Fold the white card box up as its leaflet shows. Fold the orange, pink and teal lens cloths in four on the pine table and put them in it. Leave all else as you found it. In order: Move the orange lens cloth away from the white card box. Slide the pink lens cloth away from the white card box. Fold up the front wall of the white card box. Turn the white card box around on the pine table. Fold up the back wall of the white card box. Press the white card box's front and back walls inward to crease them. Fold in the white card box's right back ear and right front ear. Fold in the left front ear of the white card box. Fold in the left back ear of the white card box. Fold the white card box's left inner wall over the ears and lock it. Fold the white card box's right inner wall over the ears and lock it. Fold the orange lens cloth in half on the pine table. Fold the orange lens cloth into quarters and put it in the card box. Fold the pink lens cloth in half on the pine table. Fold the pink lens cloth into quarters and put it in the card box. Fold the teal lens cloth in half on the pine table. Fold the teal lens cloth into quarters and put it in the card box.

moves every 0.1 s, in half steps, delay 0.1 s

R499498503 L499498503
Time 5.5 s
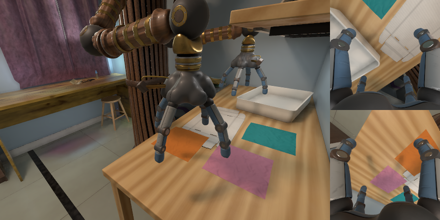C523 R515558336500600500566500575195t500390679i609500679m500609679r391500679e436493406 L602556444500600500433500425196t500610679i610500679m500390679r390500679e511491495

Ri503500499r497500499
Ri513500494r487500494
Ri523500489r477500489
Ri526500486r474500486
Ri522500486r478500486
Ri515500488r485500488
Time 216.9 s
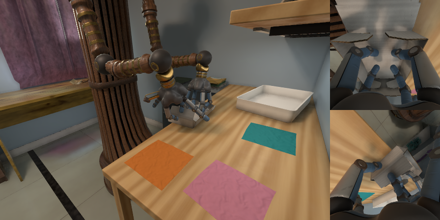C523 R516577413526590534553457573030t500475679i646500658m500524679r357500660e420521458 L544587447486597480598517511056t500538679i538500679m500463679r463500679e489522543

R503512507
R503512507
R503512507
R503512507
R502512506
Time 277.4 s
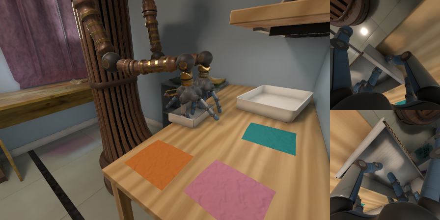C523 R533588433513598516558479579027t500477678i646500657m500524679r355500659e428519463 L554590464497600496562505578003t500513674i616500677m500490673r383500677e488523545

L497498497507500495500
Rt500484507 L497498497507500495500
L497500497508500494500
L497500497507500495500
L497502497505500496500
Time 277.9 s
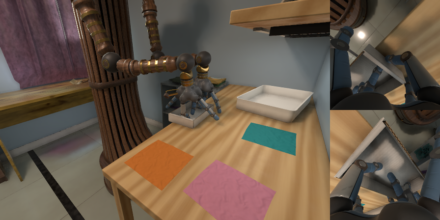C523 R533588433513598516557479579027t500477678i646500657m500524679r355500659e428519463 L554590463502600503562496579003t500513675i616500677m500491672r384500677e488522543

L497502499503500497500
L497500499
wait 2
Lt500485491i499500501m500520486r502500500
Lt500491495i497500501m500513492r502500501
Lt500496498m500505497r502500501
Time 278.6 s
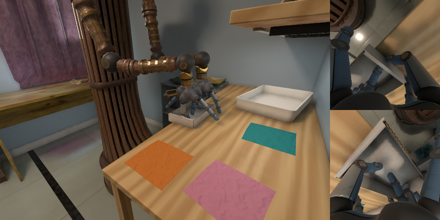C523 R533588433513598516557479579026t500478678i646500657m500524679r355500659e428519463 L554590463504600505562494579003t500514675i615500678m500491673r386500678e488522543

Lt500498499i499500500m500501499
L497500499t500500501m500499501r500500499
Lt500501501i502500499m500497502r499500499
Lt500501500i504500499m500496502r496500498
Li506500497m500497502r494500497
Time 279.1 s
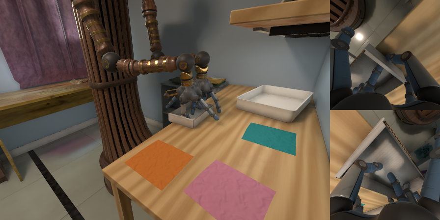C523 R533588433513598516557479579026t500478678i646500657m500524679r355500659e428519463 L554590463504600505562494578009t500517677i615500677m500489674r385500677e488522543

Lt500499500i508500496r491500496
Li509500495m500497502r490500495
Lt500500501i510500495m500496503r490500495
Li509500495r492500495
Li507500496r493500496
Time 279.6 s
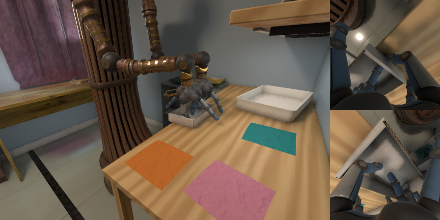C523 R533588433513598516557479579026t500478678i646500657m500524679r355500659e428519463 L554589463504600504562494578010t500517678i628500671m500488675r372500671e488522543

Li505500497r495500497
Li504500497r496500498
L498500501i505500496m500495503r495500497
L498498501t500501501i510500493m500493504r491500493
L498496501t500502501i511500492m500492504r489500491
